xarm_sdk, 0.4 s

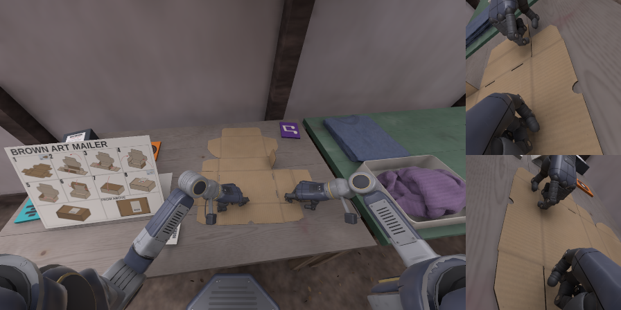R 399 -251 9, 4 11 -99, 31 94 11, 29, tips 16 17 107, 16 78 107, 6 44 75, -10 40 66, -21 40 59. L 391 0 1, 0 0 -100, -29 96 0, 28, tips 15 -17 107, 16 -77 108, 6 -43 75, -10 -40 67, -21 -40 59. Base. Head 0 48. Camera 110 -2 623, 67 0 -74, 0 -100 0
right.set_servo_cartesian([399.4, -251.0, 8.9, 173.5, 0.0, 161.8])
right.set_gripper_position(257)
right.move_thumb(15.7, 16.7, 106.6)
right.move_index(16.0, 77.5, 107.5)
right.move_middle(6.0, 43.9, 74.7)
right.move_ring(-9.9, 39.7, 66.3)
right.move_little(-21.3, 39.6, 59.1)
left.set_servo_cartesian([390.6, 0.2, 0.9, -179.8, 0.2, -163.1])
left.set_gripper_position(251)
left.move_thumb(15.4, -16.9, 106.9)
left.move_index(16.0, -77.0, 107.6)
left.move_middle(6.2, -43.4, 74.6)
left.move_ring(-9.9, -40.2, 66.6)
left.move_little(-21.3, -39.6, 59.2)
base.move(0.0, 0.0, 0.0)
head.move(0.0, 48.0)

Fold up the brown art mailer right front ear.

right.set_servo_cartesian([399.2, -249.7, -2.7, 173.9, 0.1, 162.0])
right.set_gripper_position(255)
right.move_thumb(15.5, 16.6, 106.3)
right.move_index(15.9, 77.5, 107.4)
right.move_middle(6.0, 44.0, 74.6)
right.move_ring(-10.4, 40.6, 66.4)
right.move_little(-21.1, 39.6, 59.1)
left.set_servo_cartesian([389.9, -0.1, -10.3, -180.0, 0.0, -163.3])
left.set_gripper_position(252)
left.move_thumb(16.4, -16.2, 106.6)
left.move_index(15.9, -77.1, 107.5)
left.move_middle(6.2, -43.4, 74.8)
left.move_ring(-10.4, -40.2, 66.3)
left.move_little(-21.1, -39.6, 59.1)
base.move(0.2, 0.0, 0.0)
head.move(-0.1, 48.0)
